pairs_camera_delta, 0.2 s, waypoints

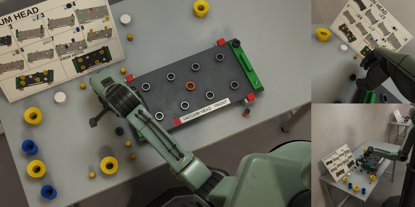R -160 -19 1403, 1 33 94, -51 -81 29, 44, tips 19 25 148, 31 88 150, 8 88 150, -13 49 79. Base. Camera 2245, 1 -33 -94

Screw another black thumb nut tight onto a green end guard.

position x=+0 y=+11 z=+33 rotation rx=+0.0 ry=-2.4 rz=-3.9 grip=+1 thumb thumb_x=+0 thumb_y=+0 thumb_z=+0 middle middle_x=+0 middle_y=+0 middle_z=-1 ring ring_x=+0 ring_y=+0 ring_z=-1
